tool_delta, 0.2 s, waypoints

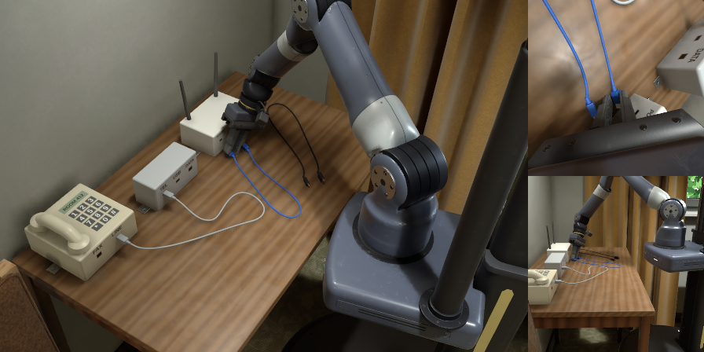R -62 1042 1195, -36 90 -25, -74 -44 -50, 16. Camera 1842, 1 69 72, 100 -2 0

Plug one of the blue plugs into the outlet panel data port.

R501501505510500500499
